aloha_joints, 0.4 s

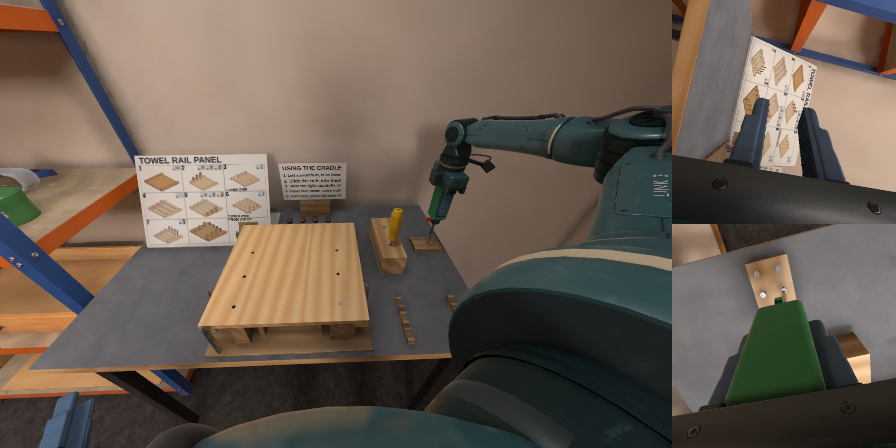R joints -42 107 25 72 108 -78 -71, 413 -596 171, -1 0 -100, -87 50 1, 42. L joints 20 65 -82 130 -65 -74 22, 395 236 111, 100 -2 -2, 2 1 100, 26. Torso joints 361. Base. Head -32 38. Camera 102 -46 541, 67 -42 -62, -53 -85 0
[0.355, 1.136, -1.428, 2.266, -1.139, -1.294, 0.385, 0.24, -0.729, 1.871, 0.436, 1.251, 1.888, -1.364, -1.233, 0.38, 0.361, 0.000, 0.000, 0.000, -0.559, 0.665]

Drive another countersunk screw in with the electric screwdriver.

[0.355, 1.137, -1.428, 2.266, -1.139, -1.295, 0.386, 0.24, -0.679, 1.875, 0.441, 1.246, 1.883, -1.420, -1.255, 0.29, 0.361, 0.000, 0.000, 0.000, -0.559, 0.665]
